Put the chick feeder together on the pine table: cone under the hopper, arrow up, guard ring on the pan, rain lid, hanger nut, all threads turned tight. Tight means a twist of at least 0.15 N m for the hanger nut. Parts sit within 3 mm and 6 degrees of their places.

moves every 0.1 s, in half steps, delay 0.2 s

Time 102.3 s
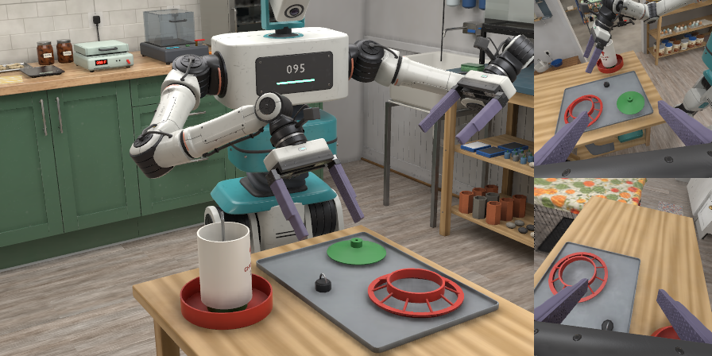C518 R529638581540575447420500440128e436615640 L590612653428560466460504592128e635608741

R597538506499484497500
R591544506498484499500
R580548506496486499500
R564548505497488497500
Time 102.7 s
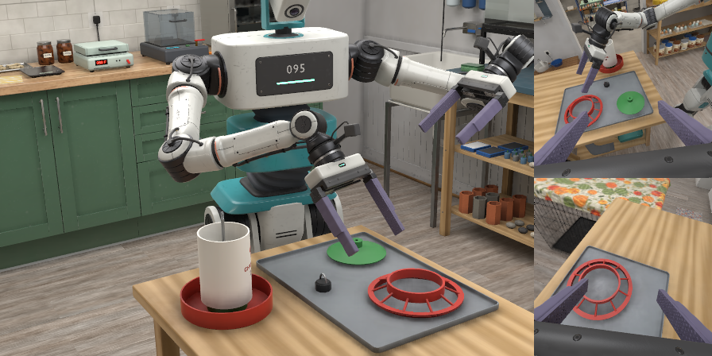C518 R550646583547574452428500430128e451617640 L591612653428560466460504592128e635608741

R544544502499490497500
R525534500
R515520501500496500500
R506508502
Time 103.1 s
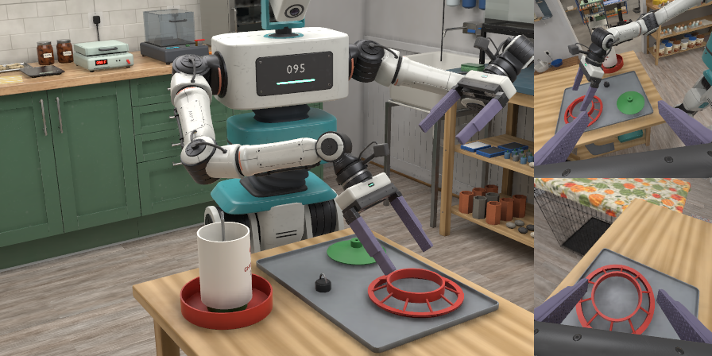C518 R565657584552573456435500424128e462620643 L591612653428560466460504592128e635608741

R502502501
hold
hold
R506516496
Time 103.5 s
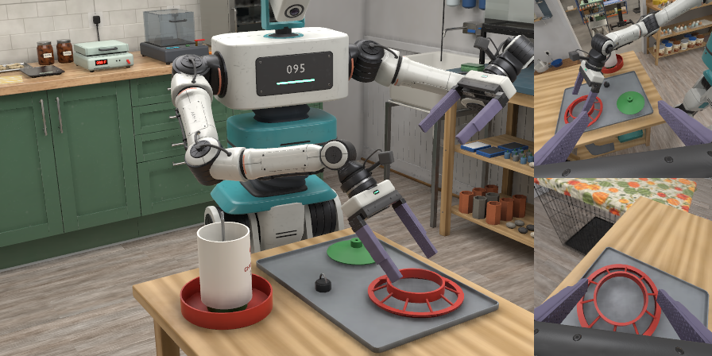C518 R567659585552573457436500423128e463620643 L591612653428560466460504592128e635608741

R510532491
R510536491
R509528492500500500481
R506518496
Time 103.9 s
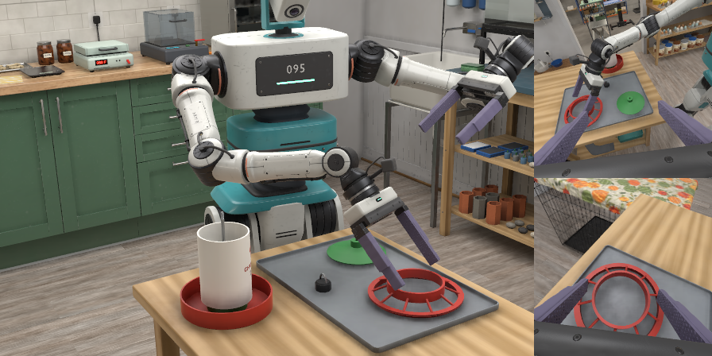C518 R568664583552573457436500423128e464621644 L591612653428560466460504592128e635608741

hold
hold
hold
hold
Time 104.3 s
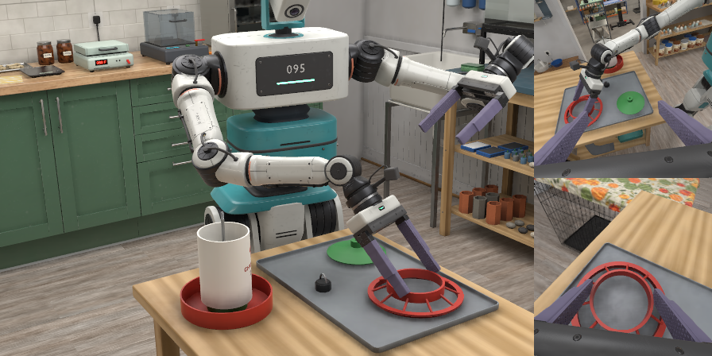C518 R569667583552573457437500423112e466622645 L591612653428560466460504592128e635608741

R500500500500500500497
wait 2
R500482500500500500495
R498460499
R487438500500502500500
R475426500500504500500
R450424498501508498500
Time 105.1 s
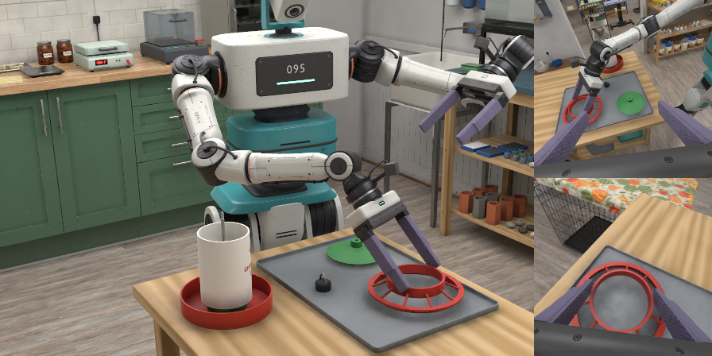C518 R569663583552573457436500423111e466621644 L591612653428560466460504592128e635608741

R425428496500512500500
R413434495500514500500
R411436495500516500500
R411438495500516500500
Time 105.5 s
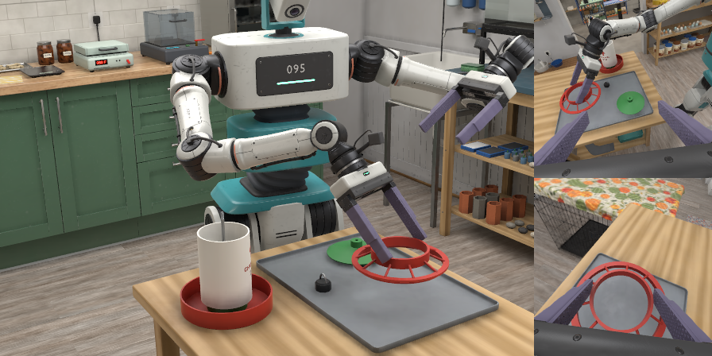C518 R556645582549573453431500428111e453616640 L591612653428560466460504592128e635608741

R408438496502516501500
R408438496502514501500
R409436494500516500500
R409436494500516500500
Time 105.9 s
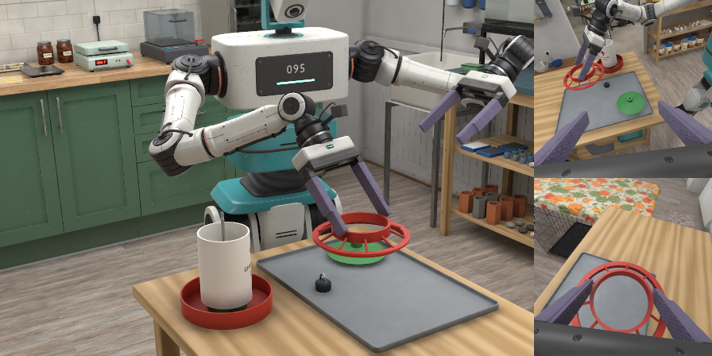C518 R539633581545573448424500435111e443613638 L591612653428560466460504592128e635608741

R408438496502516501500
R408440496501516503500
R406442495499516502500
R400458495500516500500
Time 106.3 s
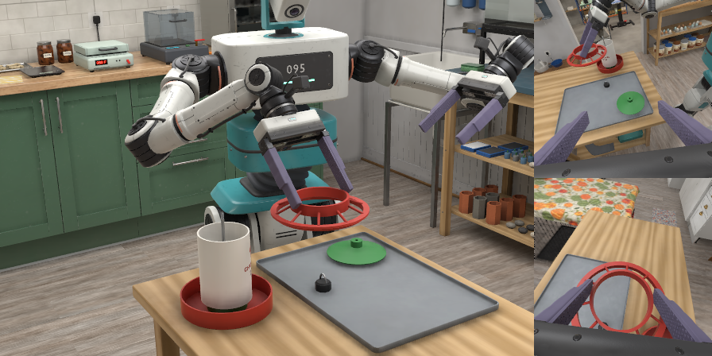C518 R517618580538573443416500446111e428605639 L591612653428560466460504592128e635608741

R394480495500516500500
R394502495500516500500
R400516495502514501500
R415518496502512501500
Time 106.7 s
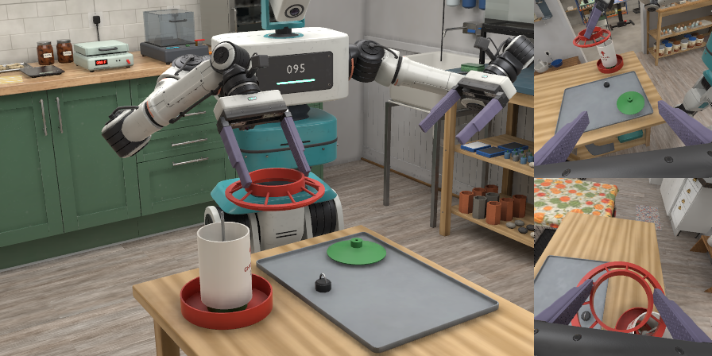C518 R494610578530573438410500456111e414603644 L591612653428560466460504592128e635608741

R433514498500510500500
R454510499500508500500
R473506499
R487502500499502502500
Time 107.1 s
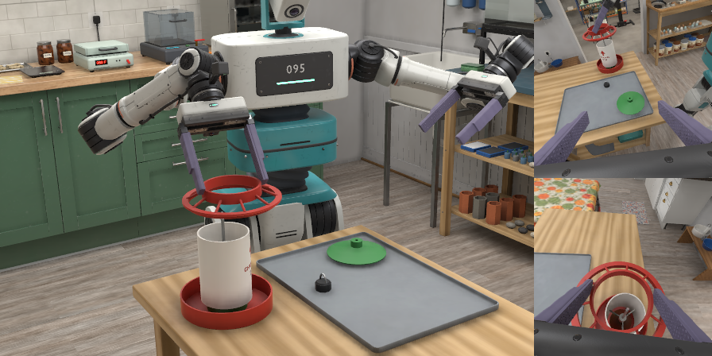C518 R479613578526573437407500463111e404603650 L590612653428560466460504592128e635608741

hold
R500500500
hold
hold
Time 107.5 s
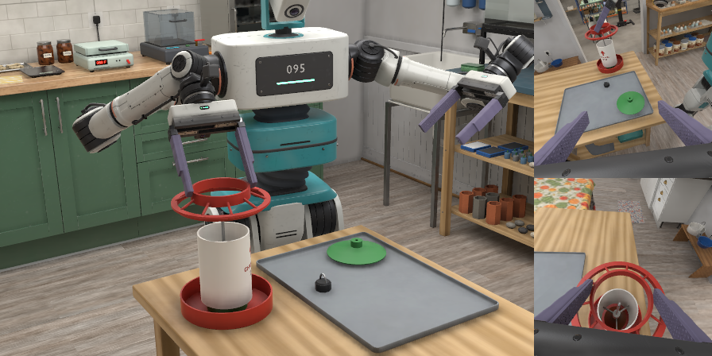C518 R475614578524573436406500465111e402603651 L591612653428560466460504592128e635608741

hold
R500520500
R500542500
R500556500
R502558501
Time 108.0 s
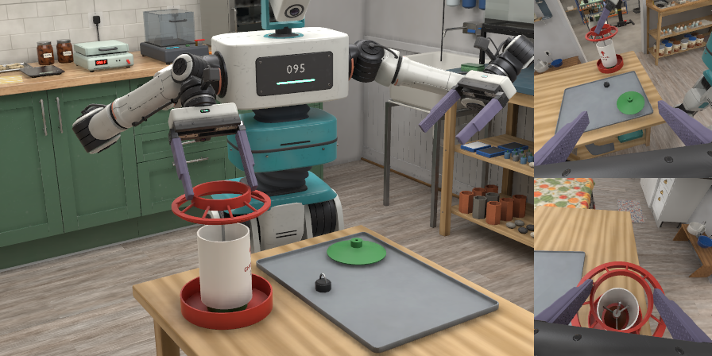C518 R475617578524573436406500465111e401604652 L591612653428560466460504592128e635608741

R502552501
R500542500502500501500
R500534500
R500528500
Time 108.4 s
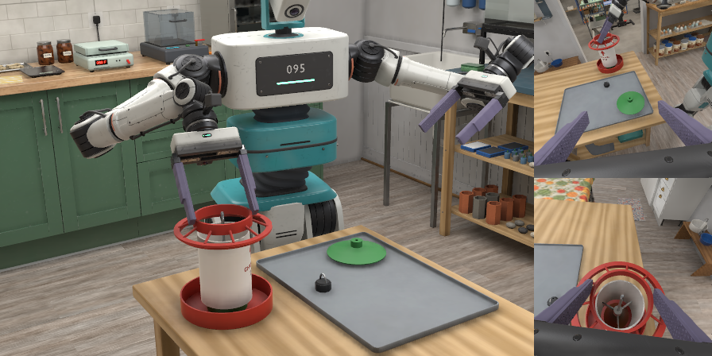C518 R475629578524573436406500465111e399607655 L591612653428560466460504592128e635608741

R500528500
R500536500
R500554500
R500570500
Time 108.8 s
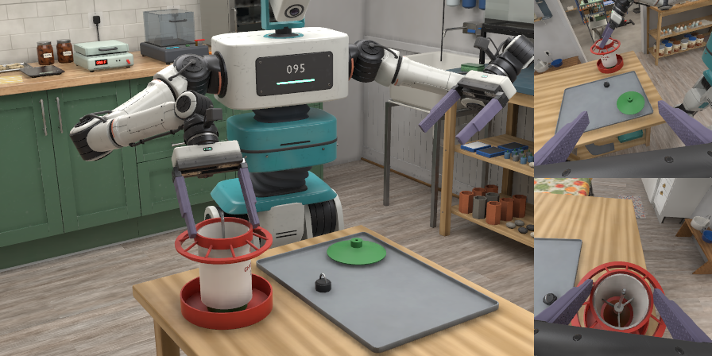C518 R475636578524573436406500465111e398609657 L591612653428560466460504592128e635608741

R500580500
R500578500
R500562500
R500542500
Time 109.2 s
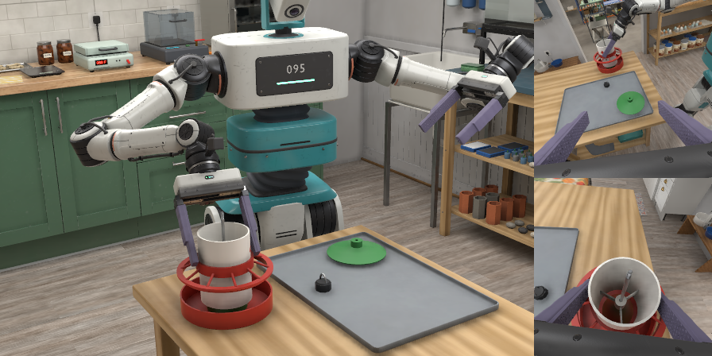C518 R475651577523573436406500465111e397614660 L591612653428560466460504592128e635608741

R499528502
R499520502
R500510500
hold
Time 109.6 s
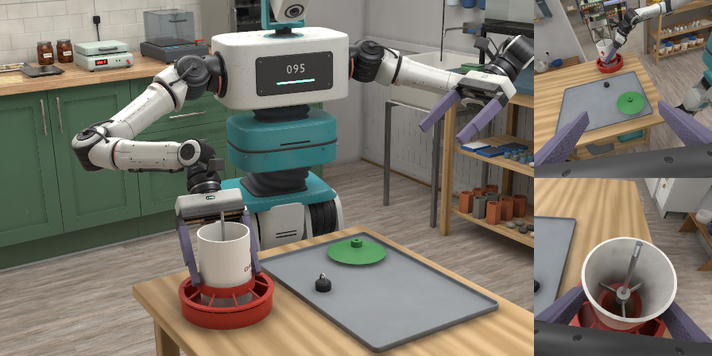C518 R475661578524573436406500465111e397617662 L591612653428560466460504592128e635608741

R500502500
hold
R500502500500500500517
hold
R500500500
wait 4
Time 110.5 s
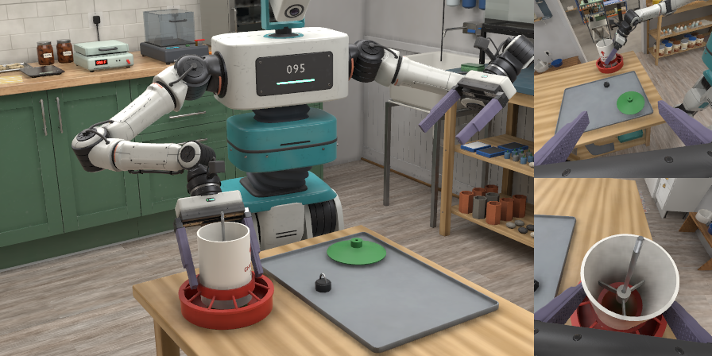C518 R475661578524573436406500465128e397617662 L591612653428560466460504592128e635608741

hold
R500476500
R500450500
R500426500
R500412500500500500460
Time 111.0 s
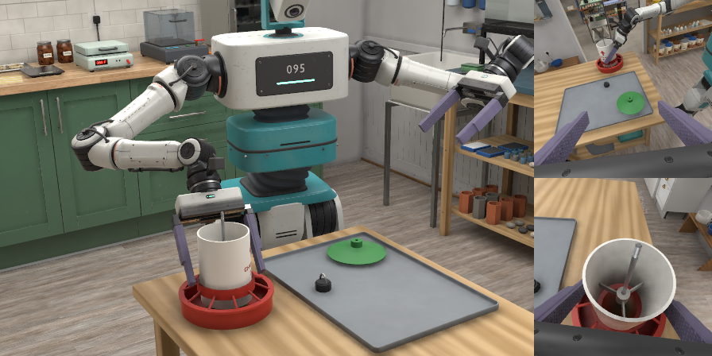C518 R475656577524573436406500465128e397616661 L591612653428560466460504592128e635608741

R500400500500500500460
R500394500500500500460
R502394501
R503396503500500500460
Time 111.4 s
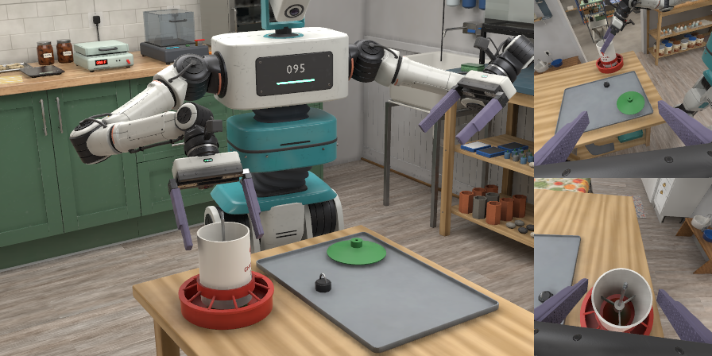C518 R475638578524573436406500465120e397612658 L591612653428560466460504592128e635608741

R516404514500496500467
R535416527500494500500e531468466
R557448545500490500500e536478468
R577480560502486501500
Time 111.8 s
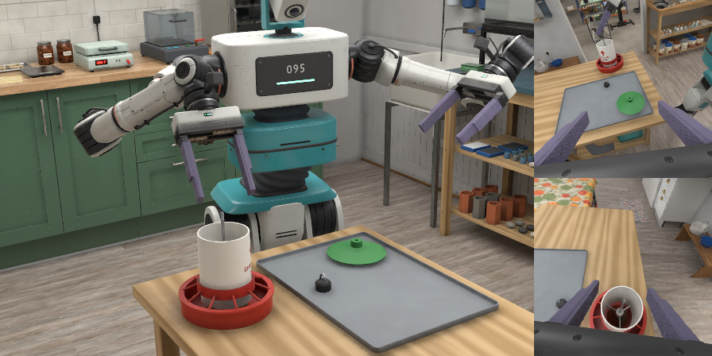C518 R479614581525573437407500463088e404604650 L590612653428560466460504592128e635608741

R585496567502484501500
R584500569500484500500
R584504569500482500500
R586510570502480501500
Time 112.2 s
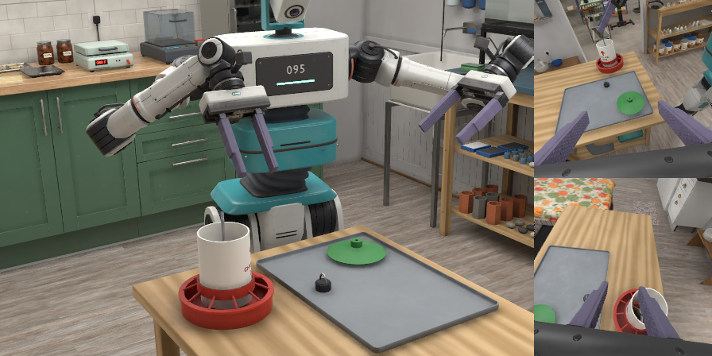C518 R494611593531574440411499454056e411603645 L591612653428560466460504592128e635608741

R585520567502476501500
R581530566502470501500
R576540562502464501500
R571544558502462501500
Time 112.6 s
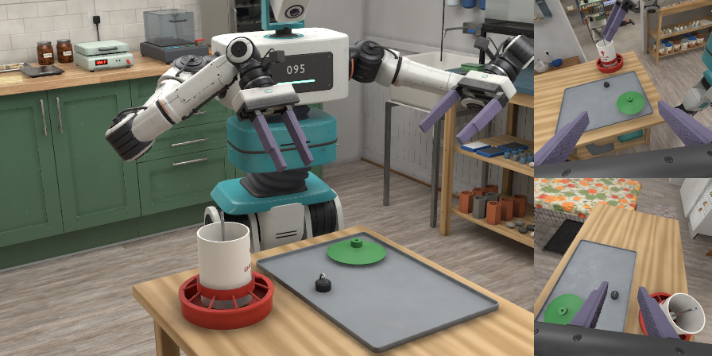C518 R512614608540574446420499440056e422605641 L591612653428560466460504592128e635608741

R569546558502464501500
R567546557502464501500
R567546559502462501500
R565550556502462501500
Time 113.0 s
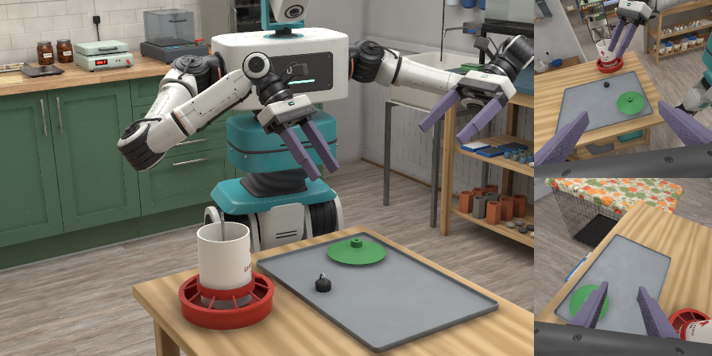C518 R528624622552575459439499421056e428610640 L590612653428560466460504592128e635608741

R560562552502468501500
R550576545502474501500
R531588527502482501500
R511594510
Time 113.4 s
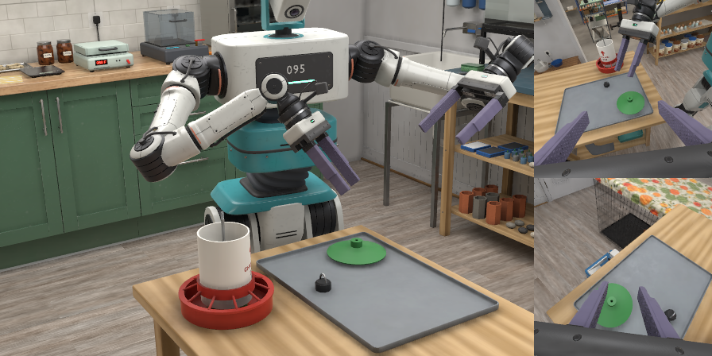C518 R541636634560576475461499408056e434617641 L591612653428560466460504592128e635608741

R501582503500498500500
R498566499
R499544497
R500528500
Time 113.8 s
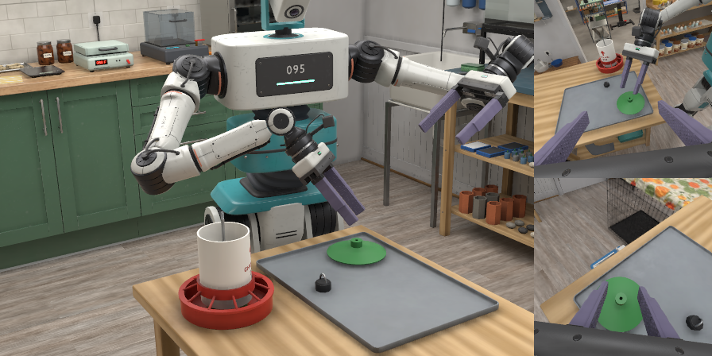C518 R544654636561577479467500406056e432626646 L590612653428560466460504592128e635608741

hold
hold
hold
R500500500
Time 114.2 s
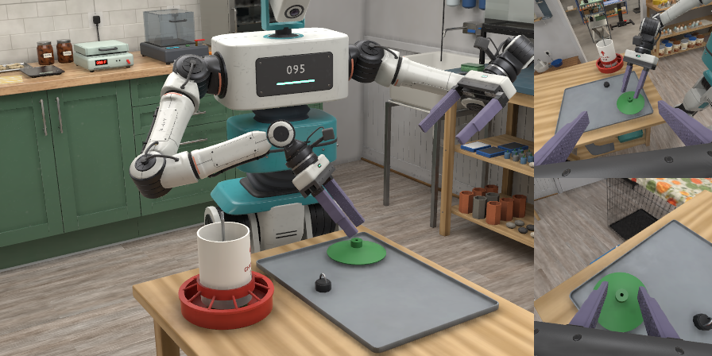C518 R544660636561577478467500406056e431629648 L591612653428560466460504592128e635608741

R500504500
R505516498
R510530495
R512534496
R510528495500500500467
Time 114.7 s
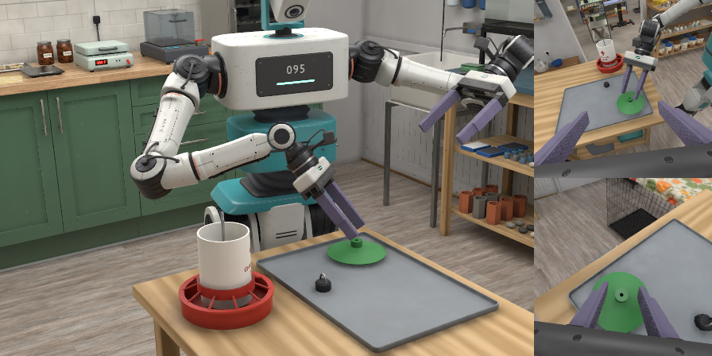C518 R544662635561577478467500406056e431630649 L591612653428560466460504592128e635608741

R507516498
R503508499
hold
hold
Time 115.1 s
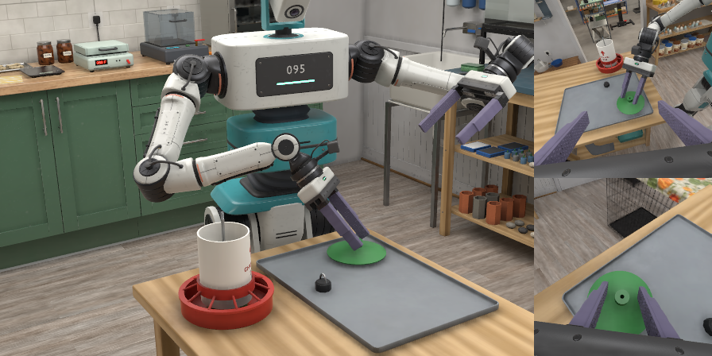C518 R546667635561577479467500406056e432632650 L591612653428560466460504592128e635608741

hold
hold
hold
R500498500500500500496
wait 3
R500480500500500500505
R498460499
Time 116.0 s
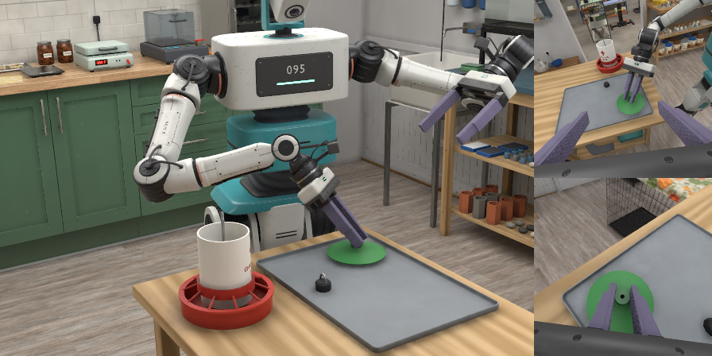C518 R546667635561577479467500406026e432632650 L591612653428560466460504592128e635608741

R488438492500504500500
R475426481500508500500
R454426461500516500500
R436434446500524500500
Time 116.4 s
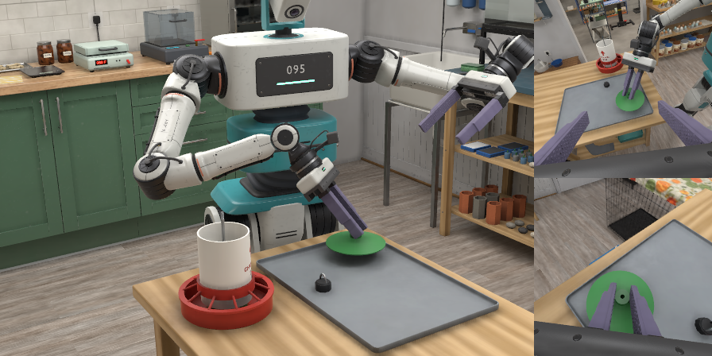C518 R545657634560577477465500406026e432627647 L591612653428560466460504592128e635608741

R425440441500528500500
R422442437500528500500
R420442437500528500500
R420442437500528500500
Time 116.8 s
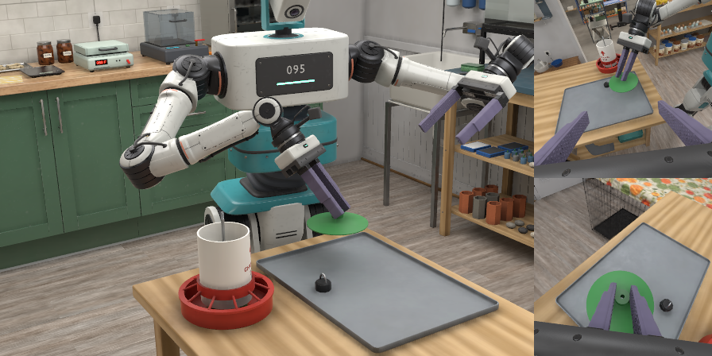C518 R531643622555576467449500414026e423620646 L591612653428560466460504592128e635608741

R422442437500530500500
R422442437500530500500
R422444437499528502500
R422444437499528502500
